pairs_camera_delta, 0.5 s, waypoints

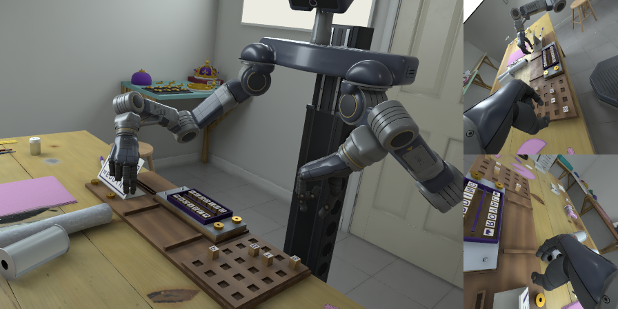R -283 88 1090, -10 94 32, 18 33 -93, 32, tips 14 24 124, 24 70 125, 6 70 125, -10 40 66, -22 40 59. L 170 112 815, -11 94 32, 86 25 -45, 13, tips 15 -27 124, 15 -67 126, 7 -44 74, -10 -40 66, -21 -39 59. Base. Camera 530, 10 -94 -32

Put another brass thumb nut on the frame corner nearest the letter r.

R: position x=-66 y=-4 z=+42 rotation rx=+0.6 ry=-5.9 rz=-1.7 grip=+1 thumb thumb_x=+0 thumb_y=+0 thumb_z=+0 index index_x=+0 index_y=+0 index_z=+0 middle middle_x=+0 middle_y=+0 middle_z=+0 ring ring_x=+0 ring_y=+0 ring_z=+0 little little_x=+0 little_y=+0 little_z=+0 | L: position x=+0 y=+0 z=+0 grip=-1 thumb thumb_x=+0 thumb_y=+0 thumb_z=+0 index index_x=+0 index_y=+0 index_z=+0 middle middle_x=+0 middle_y=+0 middle_z=+0 ring ring_x=+0 ring_y=+0 ring_z=+0 little little_x=+0 little_y=+0 little_z=+0 | base forward=+0 left=+0 turn_left=+0.0
